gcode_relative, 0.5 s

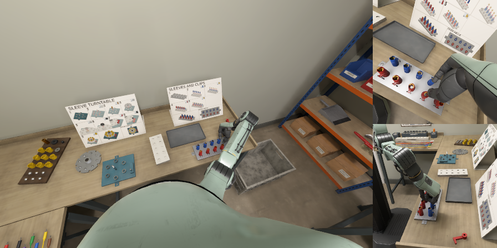R 507 -398 82, -28 20 -94, 96 4 -27, 9, tips 19 36 149, 21 77 150, 8 52 90, -13 48 80. Base. Head -17 52. Camera 102 -22 884, 59 -18 -79, -29 -96 0

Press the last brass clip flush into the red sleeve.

G91 G1 X-1.3 Y0.2 Z9.3 A0.0 B0.0 C0.0 S10.0
